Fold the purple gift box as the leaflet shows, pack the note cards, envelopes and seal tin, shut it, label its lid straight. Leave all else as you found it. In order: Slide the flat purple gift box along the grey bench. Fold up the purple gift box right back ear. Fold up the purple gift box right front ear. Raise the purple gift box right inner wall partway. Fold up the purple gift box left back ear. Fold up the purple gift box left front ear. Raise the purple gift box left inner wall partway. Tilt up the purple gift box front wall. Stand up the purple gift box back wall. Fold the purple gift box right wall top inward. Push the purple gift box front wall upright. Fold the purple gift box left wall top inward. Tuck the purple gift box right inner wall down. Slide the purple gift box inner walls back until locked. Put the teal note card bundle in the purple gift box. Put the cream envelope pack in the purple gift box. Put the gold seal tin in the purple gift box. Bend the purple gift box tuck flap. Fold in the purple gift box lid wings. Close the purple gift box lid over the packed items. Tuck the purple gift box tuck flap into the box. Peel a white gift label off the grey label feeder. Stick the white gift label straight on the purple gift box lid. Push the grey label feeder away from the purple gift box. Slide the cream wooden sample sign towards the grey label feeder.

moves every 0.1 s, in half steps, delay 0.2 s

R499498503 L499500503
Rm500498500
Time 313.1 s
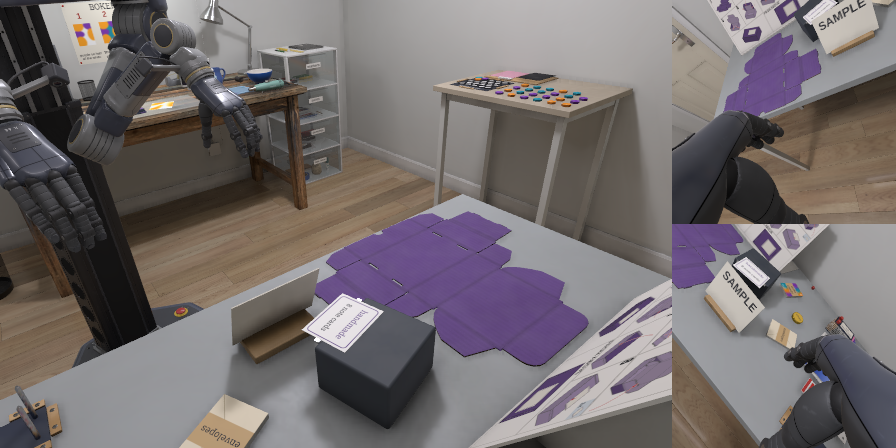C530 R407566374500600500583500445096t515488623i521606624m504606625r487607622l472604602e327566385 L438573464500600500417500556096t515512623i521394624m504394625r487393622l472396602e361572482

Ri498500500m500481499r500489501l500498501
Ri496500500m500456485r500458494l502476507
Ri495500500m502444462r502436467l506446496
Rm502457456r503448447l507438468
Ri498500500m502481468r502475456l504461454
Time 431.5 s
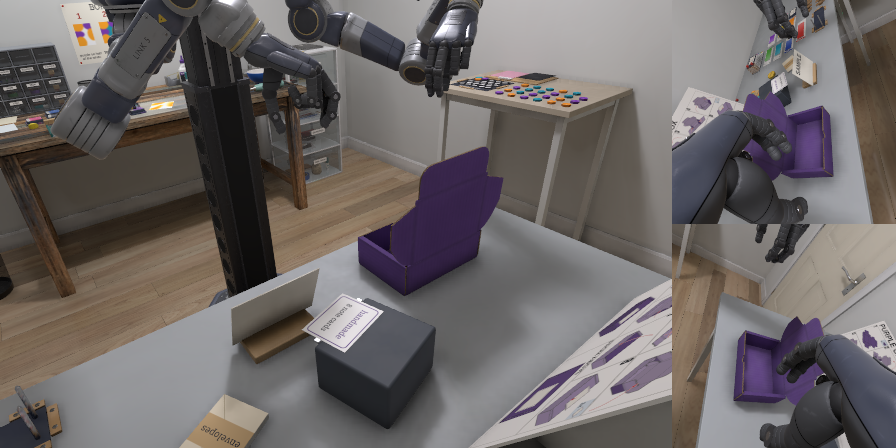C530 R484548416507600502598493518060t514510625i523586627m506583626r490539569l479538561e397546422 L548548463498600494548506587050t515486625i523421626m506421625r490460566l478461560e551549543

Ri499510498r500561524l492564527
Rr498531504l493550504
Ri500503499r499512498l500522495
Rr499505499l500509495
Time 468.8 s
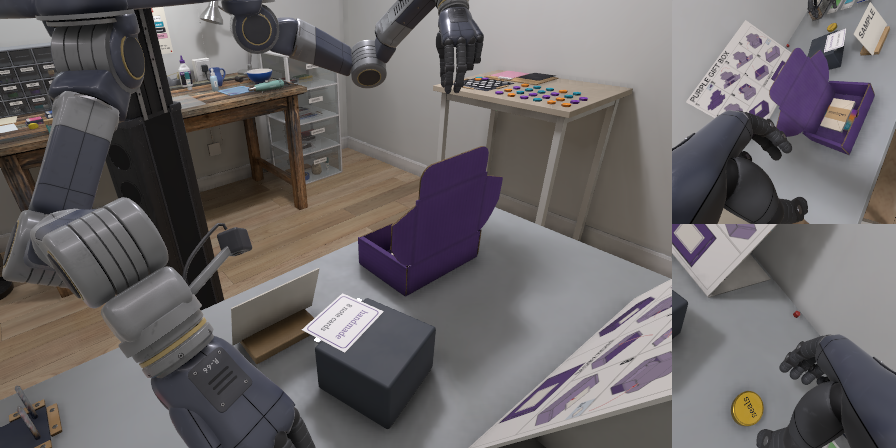C530 R479595306501600500583499444066t515506625i521588625m504588625r488588621l473590609e402572367 L554548470501600494499506600050t515486625i523421626m506421625r490460566l478461560e517548541

hold
hold
R500498504
hold
hold
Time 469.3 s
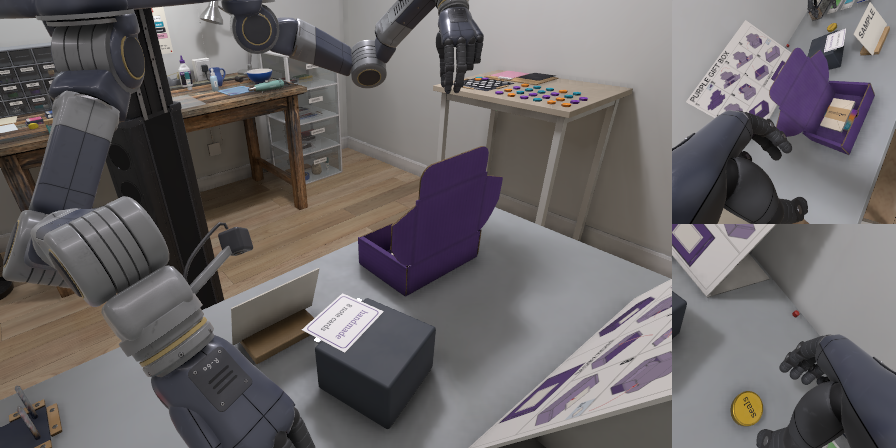C530 R479595306502600499583498444066t515506625i521588625m504588625r488588621l473590609e402572367 L554548470501600494499506600050t515486625i523421626m506421625r490460566l478461560e517548541

hold
R500526504t500502500i500499500m500499500r500498500l500498500
R500556506t500507500i500497500m500498500r500495500l500495500e497518519
R500566506t500501500i500499500m500499500e496520521
R500558504t500505500i500497500m500498500
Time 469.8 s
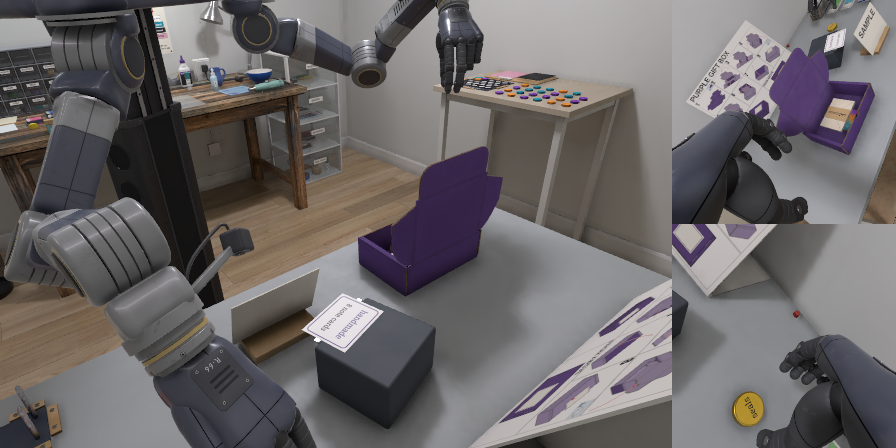C530 R480599307502600499583498444065t515507625i521587625m504587625r488587621l473588609e401574370 L554548470501600494499506600050t515486625i523421626m506421625r490460566l478461560e517548541

R498546505t500501500i500497500m500497500
R500532504t500503500i500498500m500499500r500497500l500498500
R499524503t500508500i500496500m500497500r500496500l500497500
R498518501t500506500i500493500m500493500r500493500l500492500
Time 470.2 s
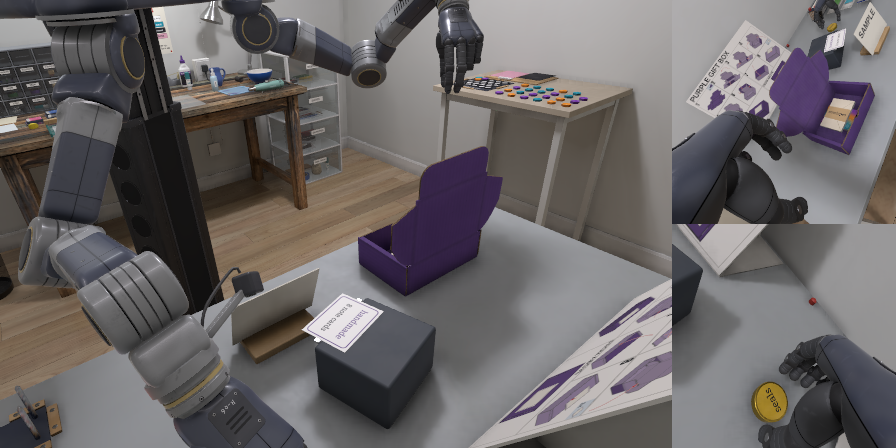C530 R480610308502600499583498444059t515511625i521584625m504585625r488583621l473585609e401577373 L554548470501600494499506600050t515486625i523421626m506421625r490460566l478461560e517548541

Rt500511500i500488500m500488500r500489500l500489500
R499502503t500503500i500489500m500488500r500495500l500494500
Rt500503500i500495500m500495500r500495500l500495500
Rt500503499i500499499m500500499r500496500l500497500
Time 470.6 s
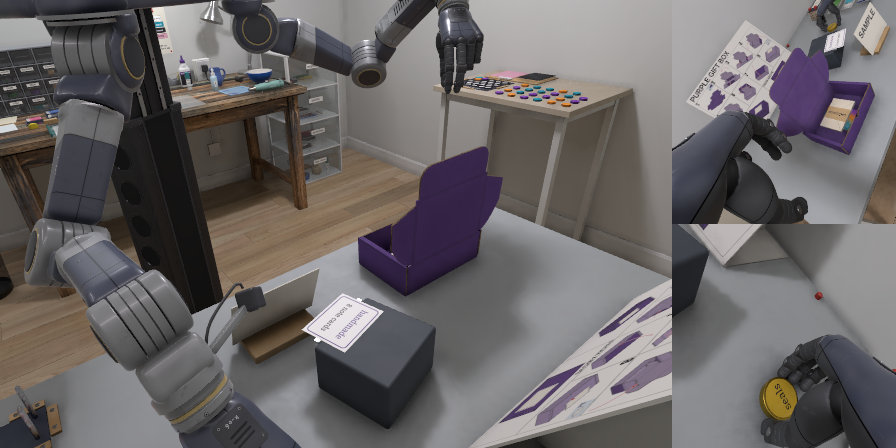C530 R480614308502600499583498444042t515518625i521575626m504576626r488574622l473575609e402578374 L554548470501600494499506600050t515486625i523421626m506421625r490460566l478461560e517548541

Rt501510498i500497499m500500499r500496500
Rt501515497i500494499m500498499
Rt501515497i500493499m500496499
Ri499491499m500495499r500499500l500499500
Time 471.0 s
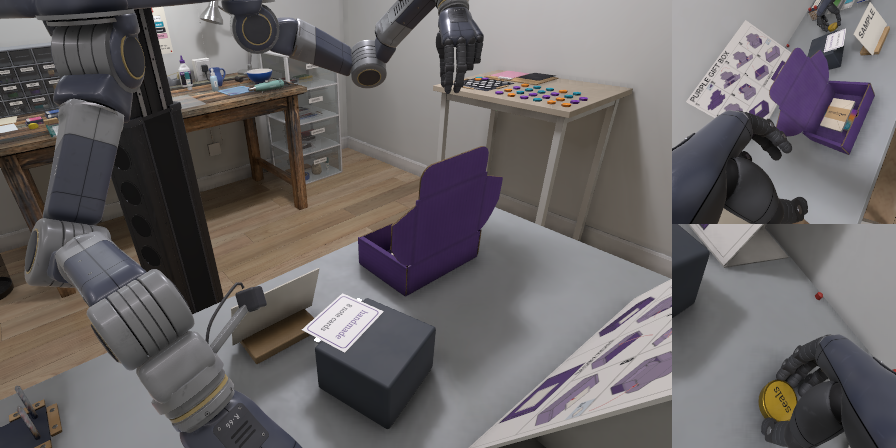C530 R480614308501600499583498444042t515518624i521574625m504575625r488570622l473572609e402578374 L554548470501600494499506600050t515486625i523421626m506421625r490460566l478461560e517548541

Rt501514498
hold
R498494501
R498468501
R498436501
R498422501
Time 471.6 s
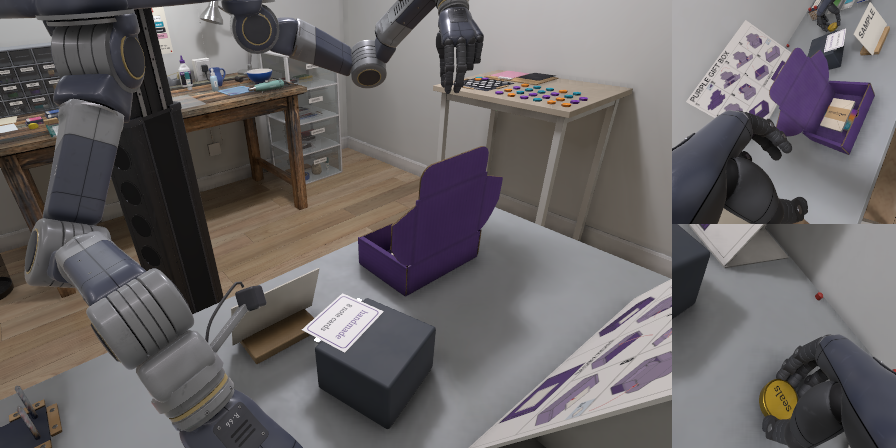C530 R480612308501600499583498444040t515520624i521575626m504575625r488568621l473571609e401578373 L554548470501600494499506600050t515486625i523421626m506421625r490460566l478461560e517548541

R498420501e499470470
R499422503e498468468
R499424503
R500428506
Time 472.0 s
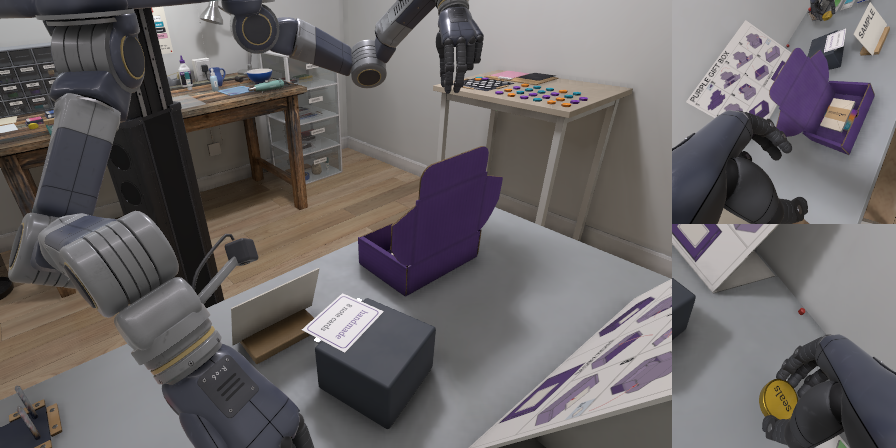C530 R480595308502600499583498444040t515520624i521575626m504575625r488568621l473571609e401572368 L554548470501600494499506600050t515486625i523421626m506421625r490460566l478461560e517548541

R501434513
R502442521
R502450532500496500500
R506460552500488500500
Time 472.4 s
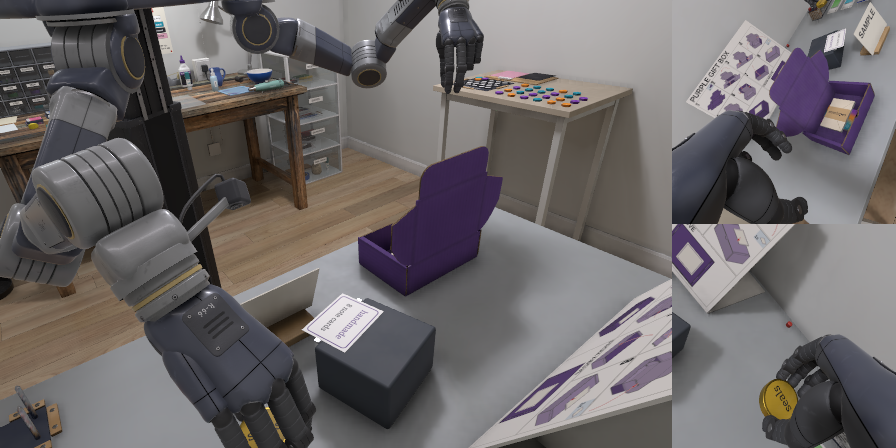C530 R480581310502600499583498444040t515520624i521575626m504575625r488568621l473571609e402568363 L554548470501600494499506600050t515486625i523421626m506421625r490460566l478461560e517548541

R510468572500482500500e496500502
R511482591500478500500e496510510
R512496603500478500500e497522519
R515504611500478500500e500526522
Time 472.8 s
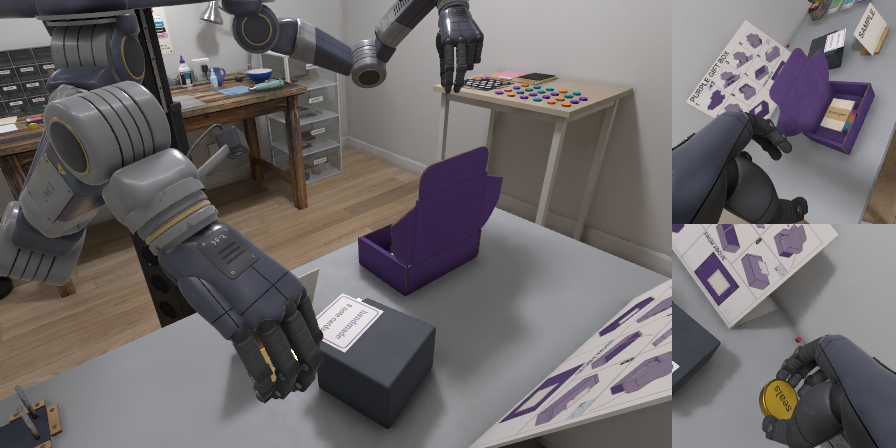C530 R482574322502600499588498452040t515520624i521575626m504575625r488568621l473571609e402567363 L554547470501600494499506600050t515486625i523421626m506421625r490460566l478461560e517548541

R515506611500478500500
R515506611502478499500
R515506611503476501500
R515504611501476502500
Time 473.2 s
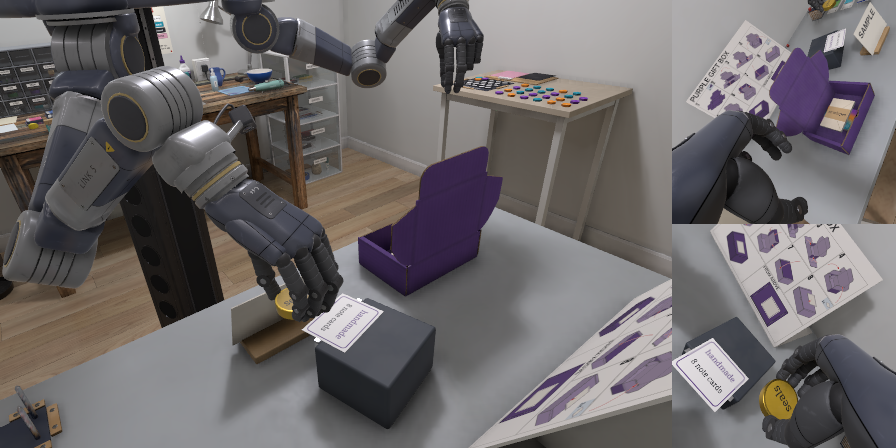C530 R485575349502600499595498469040t515520624i521575626m504575625r488568621l473571609e402574370 L554548470501600494499506600050t515486625i523421626m506421625r490460566l478461560e517548541

R515506611500478500500e514514514
R515506612502478499500e517512510
R513504611502478499500e523510510
R513504611500478500500e530508509
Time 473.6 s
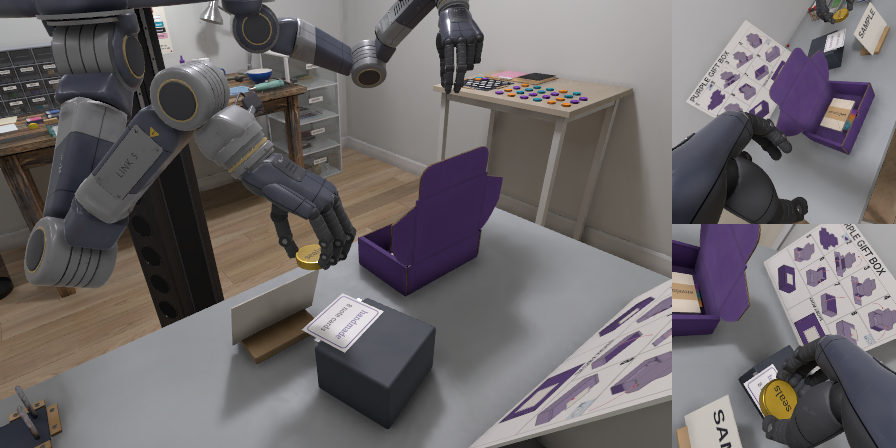C530 R489577373502600499599498486040t515520624i521575626m504575625r488568621l473571609e405578373 L554548470501600494499506600050t515486625i523421626m506421625r490460566l478461560e517548541

R517506610500478500500e535506507
R522508603502476499500e543502504
R529512594502478499500e546498503
R542516578500486500500
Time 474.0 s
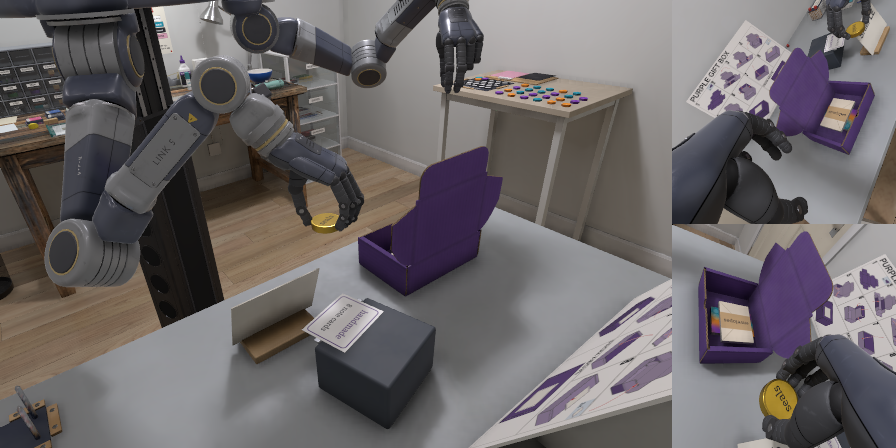C530 R492578394502600499600498501040t515520624i521575626m504575625r488568621l473571609e410579374 L554548470501600494499506600050t515486625i523421626m506421625r490460566l478461560e517548541

R555520560
R565524547
R572528538
R576530534
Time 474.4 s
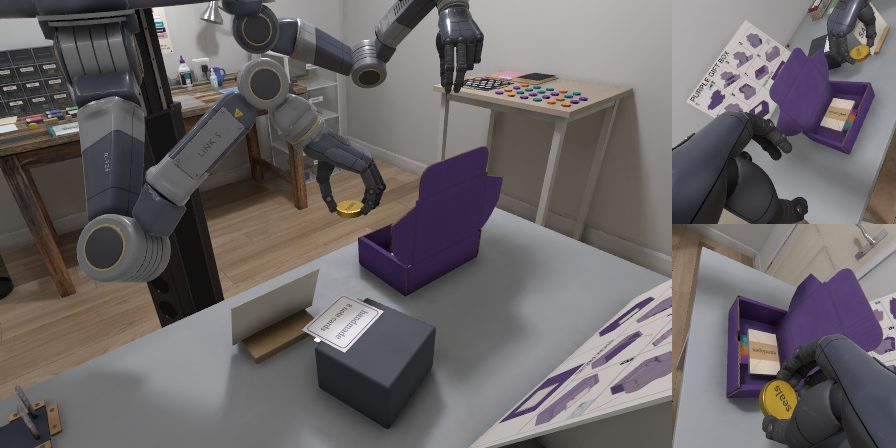C530 R503582410502600500600499510040t515520624i521575626m504575625r488568621l473571609e421578375 L554548470501600494499506600050t515486625i523421626m506421625r490460566l478461560e517548541

R578528533
R578528533e556480510
R572526529
R544516517
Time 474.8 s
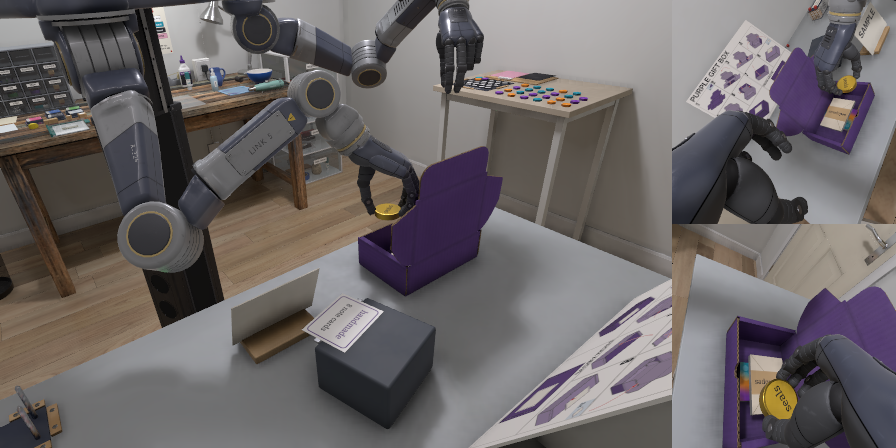C530 R522589419501600500600499510040t515520624i521575626m504575625r488568621l473571609e437574378 L554548470501600494499506600050t515486625i523421626m506421625r490460566l478461560e517548541

hold
hold
R497498497
R501500497
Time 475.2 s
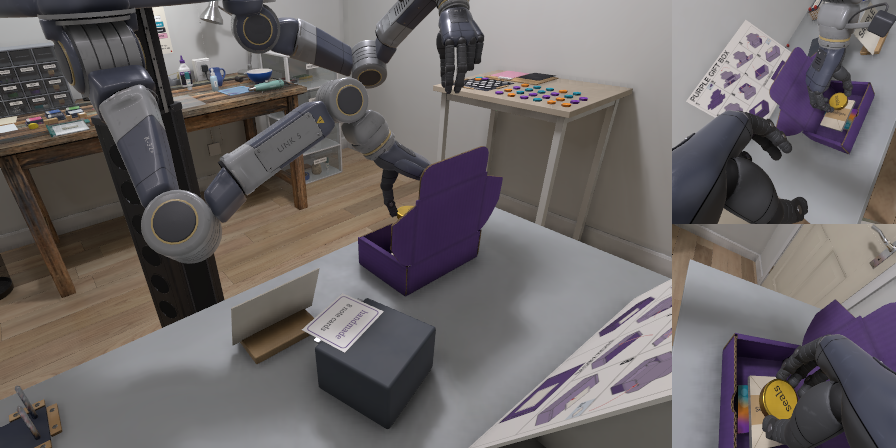C530 R528592422502600500600498510040t515520624i521575626m504575625r488568621l473571609e441573379 L554548470501600494499506600050t515486625i523421626m506421625r490460566l478461560e517548541

R508514488
R516526481
R517536478
R514542481
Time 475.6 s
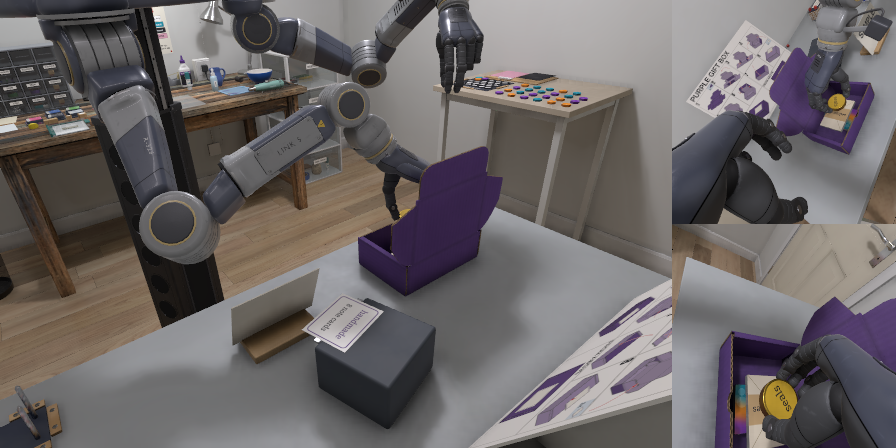C530 R530594420502600500600498510040t515520624i521575626m504575625r488568621l473571609e441573379 L554548470501600494499506600050t515486625i523421626m506421625r490460566l478461560e517548541

R506546489
R502544495
R499536498
R498524501
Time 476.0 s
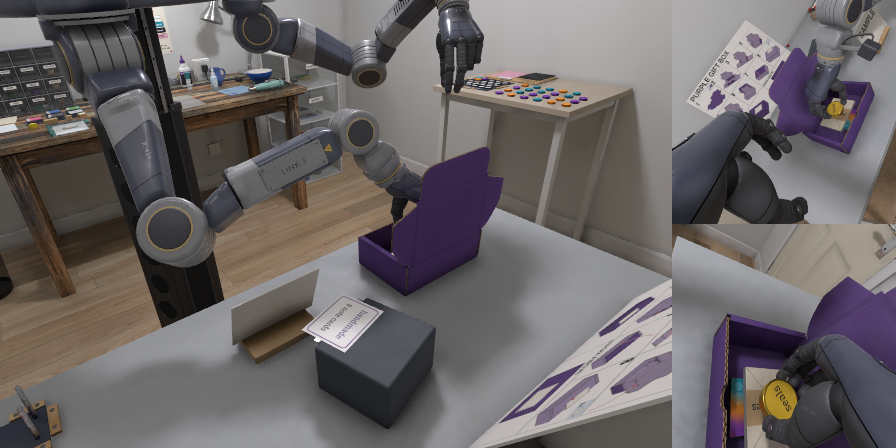C530 R532603417502600500600498510040t515520624i521575626m504575625r488568621l473571609e439576381 L554548470501600494499506600050t515486625i523421626m506421625r490460566l478461560e517548541

R497512499
hold
hold
R498498501
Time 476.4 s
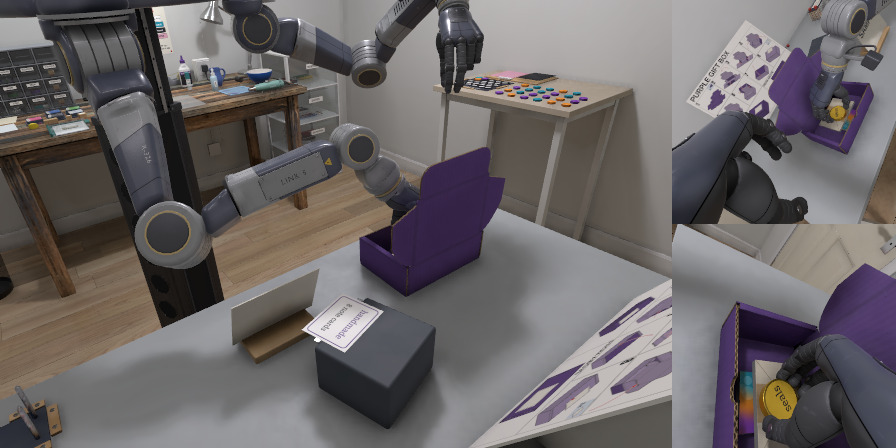C530 R533608417502600500600498510040t515520624i521575626m504575625r488568621l473571609e437578382 L554548470501600494499506600050t515486625i523421626m506421625r490460566l478461560e517548541

Rt500510498i500493498m500496499
Rt500503500i500498500m500499500
Rt500499500i500501500m500501500r500501500l500501500
Rt500498500i500502500m500502500r500503500l500503500
Rt500497500i500503500m500504500r500504500l500504500
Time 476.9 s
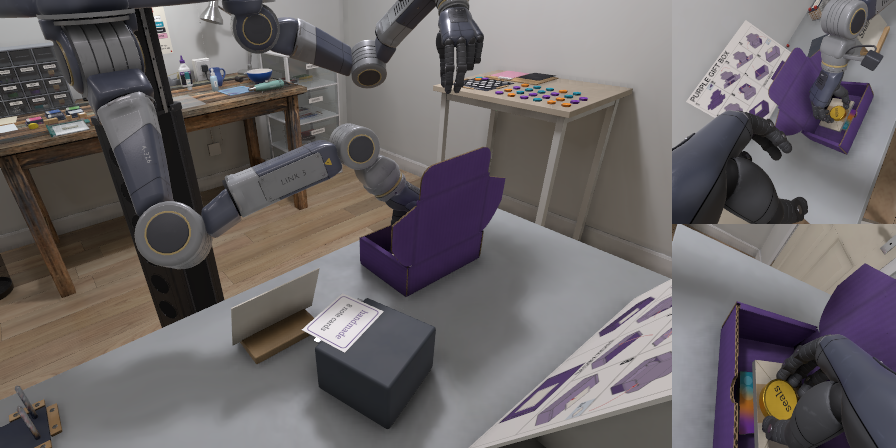C530 R533608417502600500600498510042t515519625i521575626m504576626r488569621l473571609e437578382 L554548470501600494499506600050t515486625i523421626m506421625r490460566l478461560e517548541

Rt500496500i500504500m500505500r500505500l500505500
Rt500492500i500507500m500507500r500513500l499513500
Rm500504500l499513500
Rt500496500l500511499
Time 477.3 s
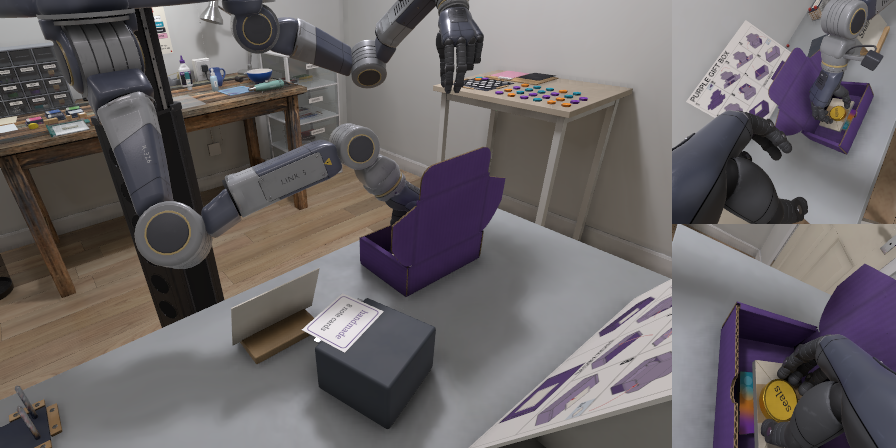C530 R533608417502600500600498510051t515514625i521580626m504581625r488575622l473578609e437578382 L554548470501600494499506600050t515486625i523421626m506421625r490460566l478461560e517548541

hold
hold
Rl500501500
hold
R498490501l500500501
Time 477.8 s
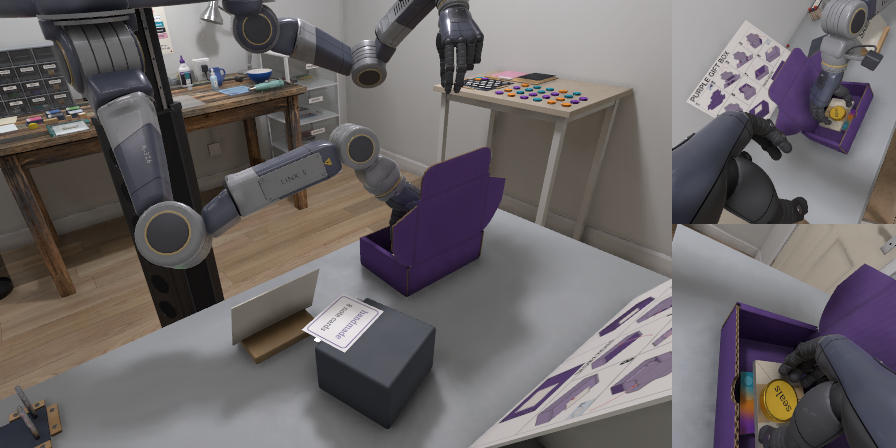C530 R533608417502600500600498510058t515510625i521583626m504583625r488584621l473588608e437578382 L554548470501600494499506600050t515486625i523421626m506421625r490460566l478461560e517548541

R496476502l500498501
R491456506l500497500e514482486
R484438513t500504500i500496500m500496500r500496500l500496500
R473424519t500503500i500498500m500499500l500495500
